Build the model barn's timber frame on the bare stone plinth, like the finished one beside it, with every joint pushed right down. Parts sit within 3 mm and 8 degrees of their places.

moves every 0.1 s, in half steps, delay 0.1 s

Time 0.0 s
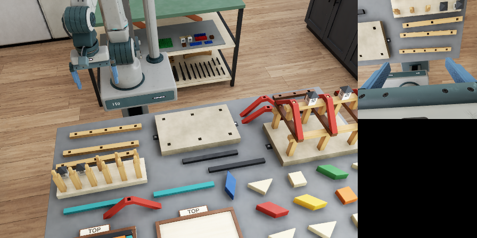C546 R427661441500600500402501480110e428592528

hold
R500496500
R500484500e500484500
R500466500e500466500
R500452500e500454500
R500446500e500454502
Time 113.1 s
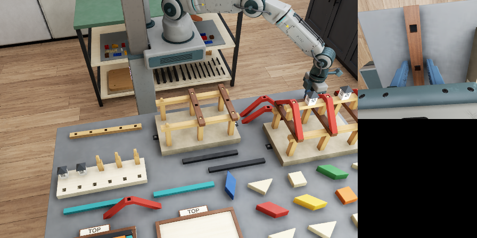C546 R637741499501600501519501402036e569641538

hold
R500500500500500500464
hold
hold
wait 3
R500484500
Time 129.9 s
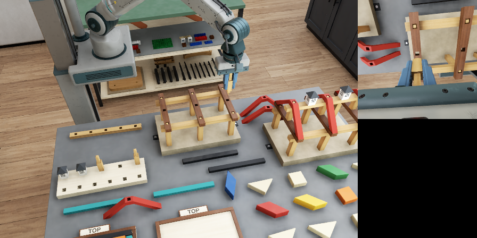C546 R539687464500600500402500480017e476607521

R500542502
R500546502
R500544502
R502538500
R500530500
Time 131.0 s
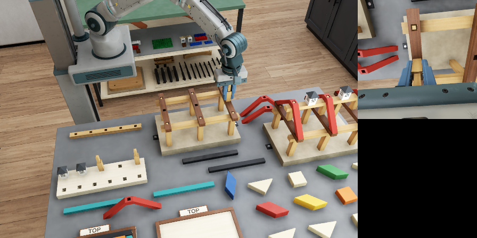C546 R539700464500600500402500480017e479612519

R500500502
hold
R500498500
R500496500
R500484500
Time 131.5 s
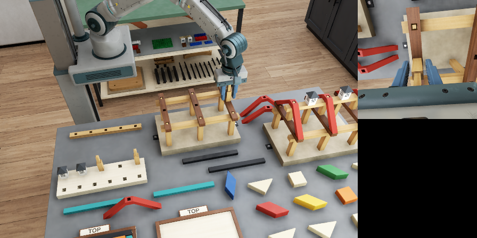C546 R539700464500600501402501480032e478611519

R500470500
R500454500
R500444500
R500438500
R498440500
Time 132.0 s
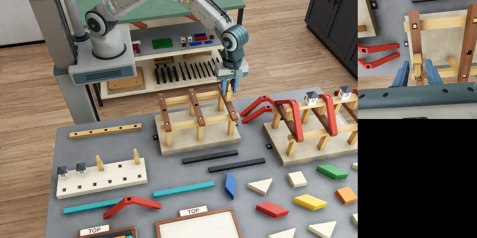C546 R540692464500600501402501480032e477609520

R494440496
R484440490
R456458474
R430480460
R408504448500500502500
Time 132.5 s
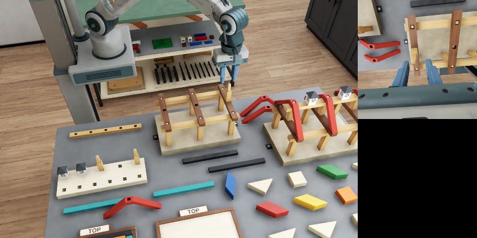C546 R536677462501600501402501480032e472603521

R396520440
R392530438
R392536440
R394536440
R394538440
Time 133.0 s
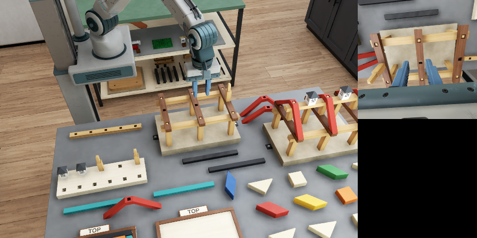C546 R510682447500600501402500480032e462597515

R394536440
R394536440
R394536440
R394538440
R394544440
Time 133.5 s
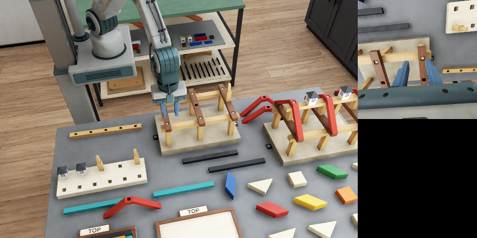C546 R483692431500600501402500480032e453597505

R398548444
R408556448
R420558454498500500500
R440546466
R462528478
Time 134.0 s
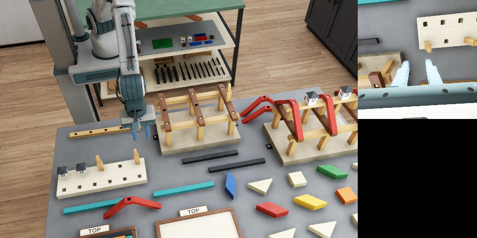C546 R458705417500600500402500480032e444603492

R484514492
R496504498
hold
R500498500
R500502500
R498514500
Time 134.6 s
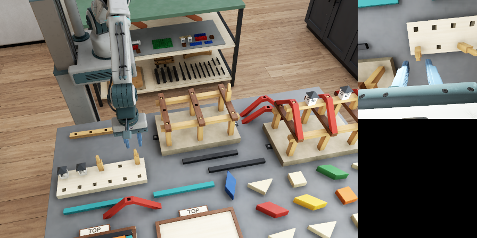C546 R453709414500600500402500480032e443606489

R498532500
R498560500
R500582500
R500586500
R500574500500498500500
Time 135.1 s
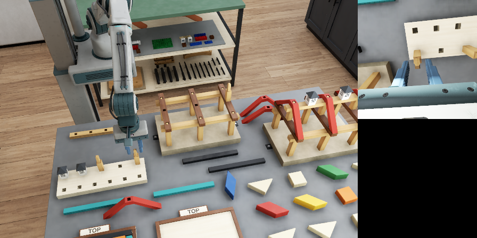C546 R453720414500600500402500481032e444611485

R500552500
R500532500
R500516500
hold
hold
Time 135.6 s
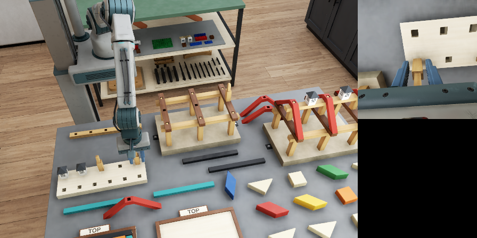C546 R453733414500600500402500480032e445618481

R500498500500500500468
hold
hold
hold
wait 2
R500486500
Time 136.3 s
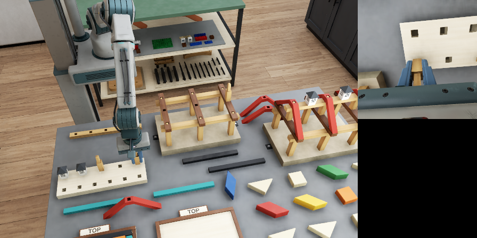C546 R453733414500600500402500480017e445618481

R500466500
R500436502
R502412504
R508396512
R516394524
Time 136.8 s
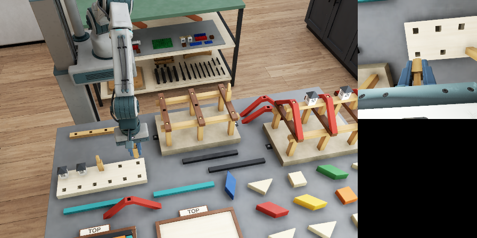C546 R453718414500600500402500480017e444611485

R532400546
R544406564
R550410574
R552414578
R554426580
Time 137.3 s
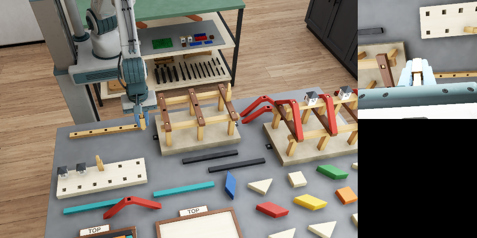C546 R463693428500600499402500480017e444594502

R556442584502502500500
R558470584
R554494578
R538516556
R520522530
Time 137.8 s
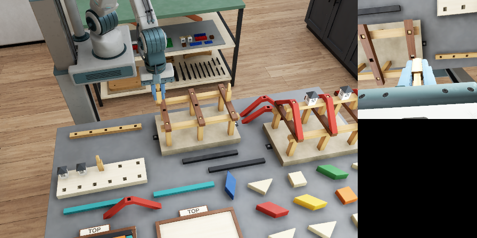C546 R476684449500600500402500480017e445584519

R508518512
hold
hold
hold
R500516500
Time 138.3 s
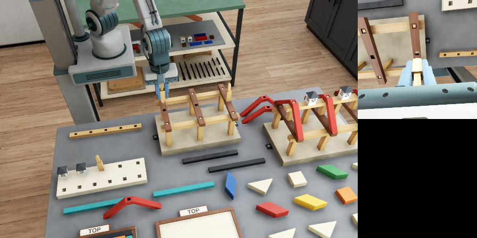C546 R478687452500600500402500480017e446584520

R500534500
R502544500
R502544500
R500542500
R500538500
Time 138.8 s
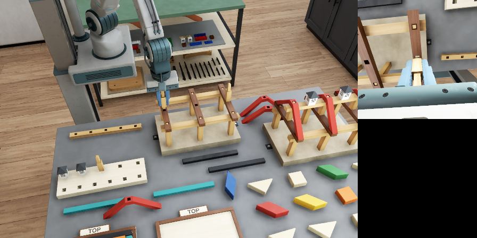C546 R478696452500600501402500480017e448587518

R500532500
R500530502
R500526502
hold
hold
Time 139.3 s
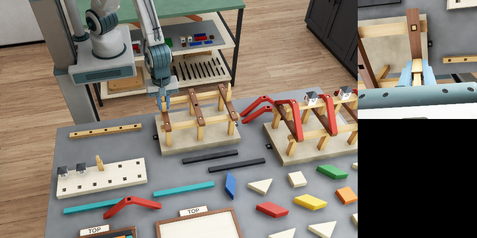C546 R478700451501600500402500481017e450589515

R498508502
R498502502500500500515
R498500502
hold
hold
R502496500
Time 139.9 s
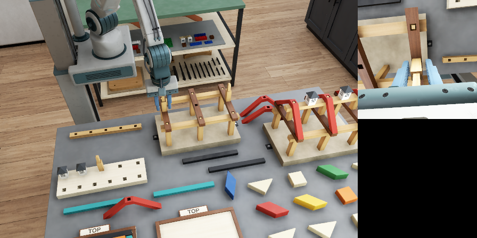C546 R478701452501600500402501481032e450588516

R502484500
R500468500
R498452500
R498444500
R500442500
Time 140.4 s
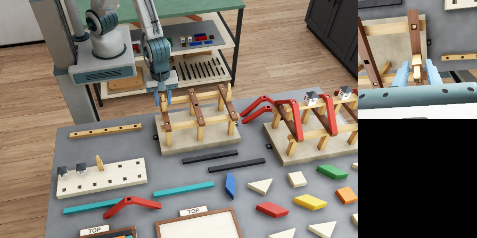C546 R478693452501600500402501481032e448586518

R500440500
R494438496
R484440488
R460458468
R434484450
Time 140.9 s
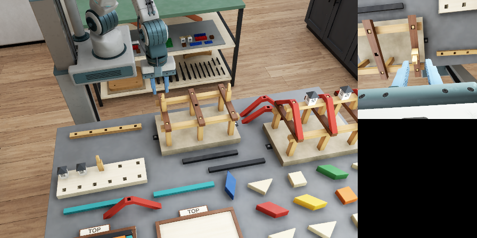C546 R476678450501600500402501480032e443582522

R414514436
R406536432
R408552430
R410560430
R410564432
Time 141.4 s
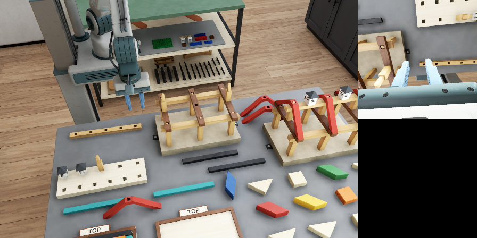C546 R454684433501600500402501480032e439585512

R408564432
R410564432
R410562434
R414560436
R422554442
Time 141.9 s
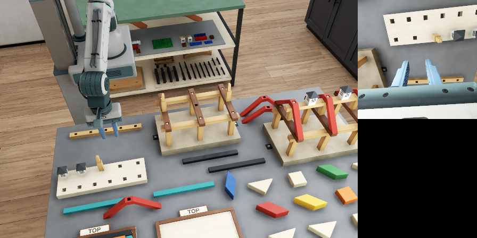C546 R431701415501600500402501480032e434597493

R442542456
R464526472
R484512488
hold
hold
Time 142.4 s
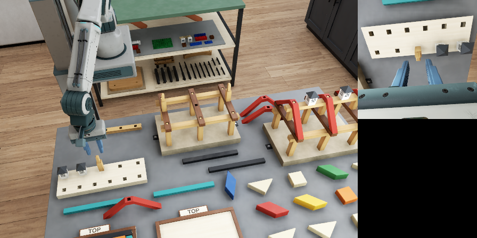C546 R420709407501600500402501480032e428606483

R500498500500498500500
hold
hold
R498516500
R496534500
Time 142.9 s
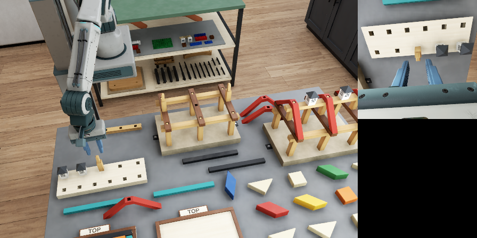C546 R420709407501600500402501480032e428606483

R498562500
R500580498
R502586500
R500574500
R500552502
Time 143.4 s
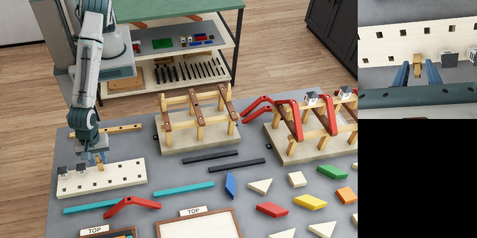C546 R420725407501600500402501480032e428614477

R500532500
R500514500
R500504500
hold
R500500500500500500468
R500500500
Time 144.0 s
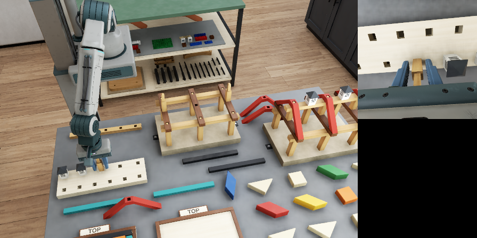C546 R420733407501600500402501480032e428619475

hold
hold
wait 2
R500484500
R500464500
R500434500
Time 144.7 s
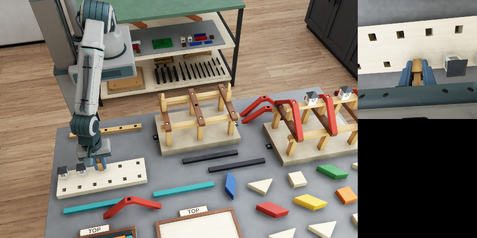C546 R420732407501600500402501480017e428618475

R502412502
R514404504
R530412510
R562426518
R590436528
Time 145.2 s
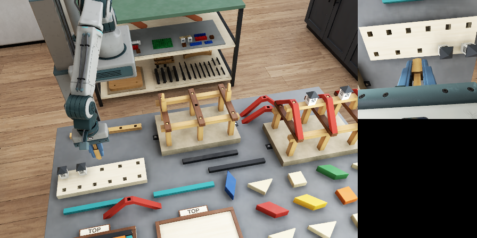C546 R422711408501600500402501480017e429607483

R606442538
R608444542
R606444544
R606444546
R606444550
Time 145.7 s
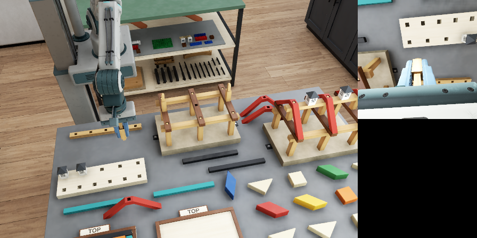C546 R448696417501600500402501480017e439598495

R606446554
R606456558
R608468562500502500500
R608484566
R606494570
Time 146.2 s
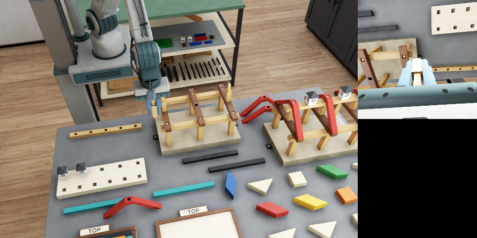C546 R475684432500600500402500480017e448592509

R604500576
R602500578
R592504574
R578508564
R552518544
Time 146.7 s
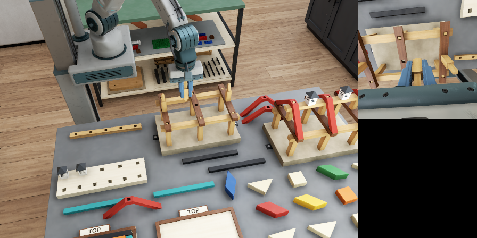C546 R501683451500600500402500480017e457591519

R528522526
R510518510
hold
hold
hold
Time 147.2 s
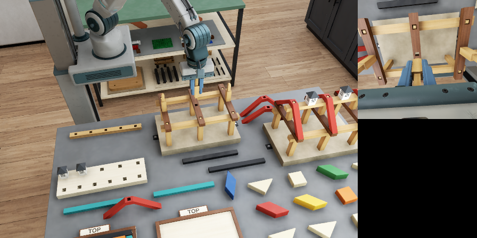C546 R509687457500600500402500480017e461592522

R500514500
R500532502
R500546502
R500548500
R500542500
R500536500
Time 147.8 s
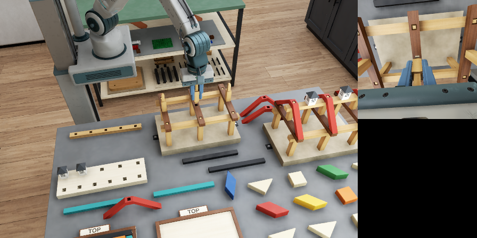C546 R509694458500600500402500480017e463595520

R500530502
R500532502
R500528500
R500520500
hold
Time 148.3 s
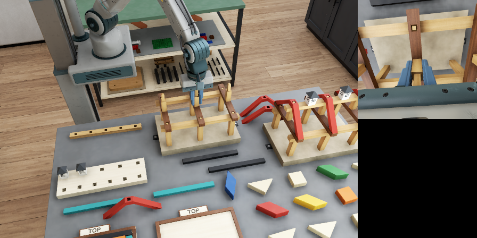C546 R509700458501600500402501480017e465597519

hold
R500508500
R500502500500500502515
R500500500
hold
hold
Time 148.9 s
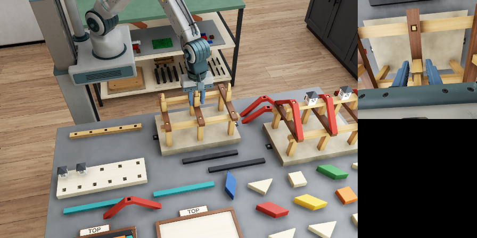C546 R509701458500600500402500480032e465597519

R500496502
R500484500
R500468500
R500452500
R500444500
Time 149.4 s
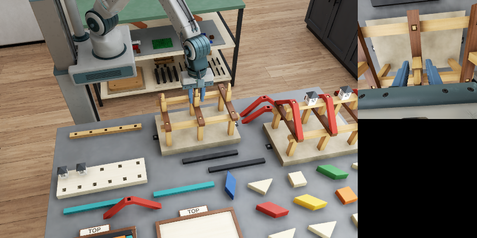C546 R509696458500600500402500480032e464596520

R500440500
R498438500
R490438500502496500500
R478442500502490500504
R446458500500474500500
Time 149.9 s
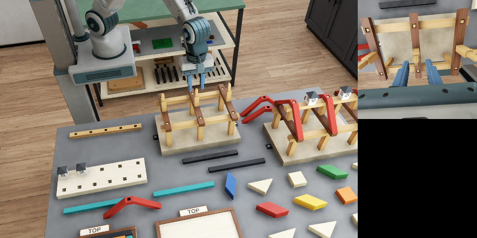C546 R508680458500600500402500479032e459591523

R414478502500460500500
R386494502500448500500
R374500500500442500500
R372508500500442500500
R376518502500442500500
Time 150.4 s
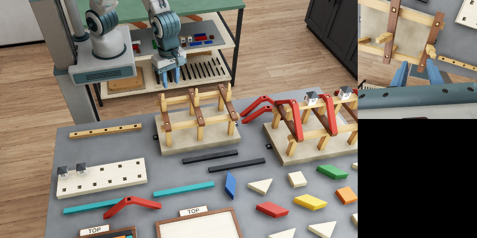C546 R482677458501600500419501442036e444581526

R384542502502446500500
R392566500502448502500
R396578500500450502500
R396578500498450500500
R396578502500452500500
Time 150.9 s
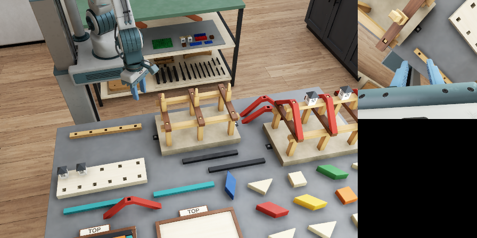C546 R454691458501600500454501411036e432577523

R396578502500452500500
R396580500500452500500
R396578500500452500500
R400574502500452502500
R410568502498456500500
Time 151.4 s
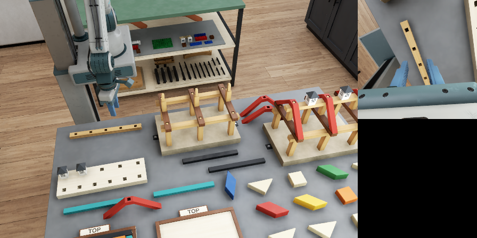C546 R427711458501600501495501400036e423581511

R434550502498468500500
R456532500500480500500
R480514500500490500500
hold
R500500500
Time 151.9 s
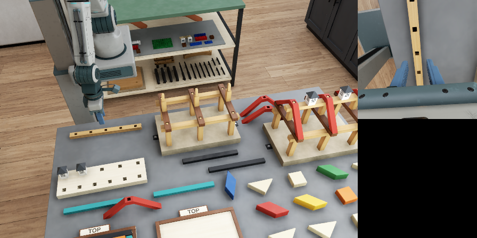C546 R414721458502600500516500401036e414586501

hold
hold
hold
R500512500
R500528502
